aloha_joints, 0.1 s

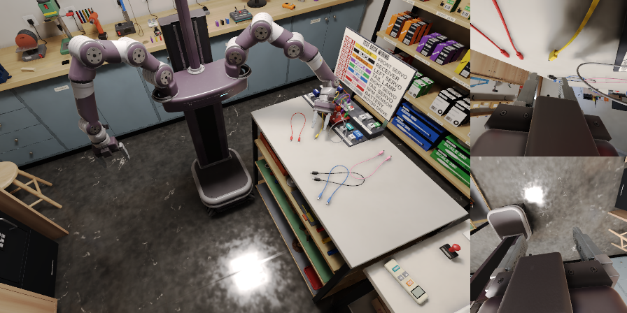R joints 60 30 22 106 0 22 -60, 238 -499 121, 0 0 -100, 0 -100 0, 94. L joints 61 46 61 33 -127 -67 -137, 407 468 70, 55 -52 -65, 67 74 -2, 46. Torso joints 772. Base. Camera 1115 -183 978, -61 17 -78, 36 93 -8
[1.057, 0.811, 1.068, 0.578, -2.211, -1.173, -2.391, 0.49, 1.051, 0.521, 0.388, 1.854, 0.001, 0.380, -1.052, 1.00, 0.772, 0.000, 0.000, 0.000]

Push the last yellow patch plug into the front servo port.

[1.039, 0.917, 1.000, 0.523, -2.278, -1.185, -2.397, 0.49, 1.052, 0.521, 0.389, 1.855, 0.000, 0.379, -1.052, 1.00, 0.772, 0.000, 0.000, 0.000]
